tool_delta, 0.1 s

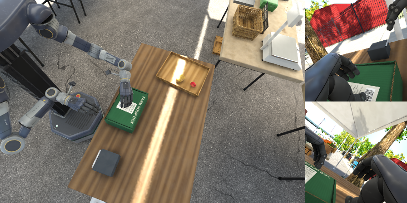R -269 836 344, 72 64 -27, 60 -77 -23, 50, tips 15 14 124, 21 79 126, 4 79 126, -12 80 122, -27 82 109. L -128 890 419, -13 85 -51, -26 47 84, 40, tips 15 -19 124, 21 -74 125, 4 -74 125, -12 -75 122, -27 -76 109. Base. Camera 1015, 6 90 44, 100 -7 0

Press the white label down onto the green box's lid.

R499500500500500500501t500500500i500500500m500500500r500500500l500500500 L495512469500500500506t500504500i500496500m500496500r500496500l500496500
